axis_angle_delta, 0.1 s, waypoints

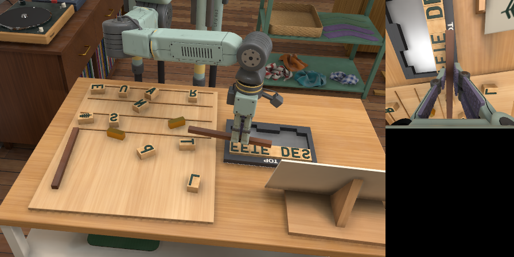R 615 418 91, -1 -1 -100, 100 9 -1, 15. Base. Camera 1369 521 728, -73 -23 -64, -33 94 3

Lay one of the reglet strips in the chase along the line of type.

position: -7.2 7.8 -0.8; rotation: 0.07 -0.06 1.00 3.4; gripper: 0.9
base: 0.0 0.0 0.0
